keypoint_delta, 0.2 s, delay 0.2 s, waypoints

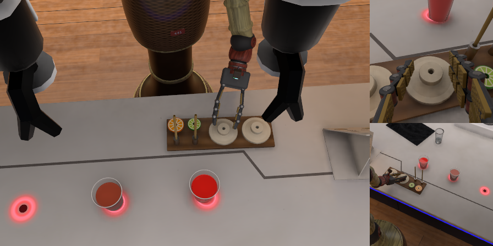R 123 1057 558, -21 55 -81, -98 -10 19, 58. Camera 2049, -1 89 46, 100 2 0

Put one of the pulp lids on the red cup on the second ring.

R499512497501501500501501500
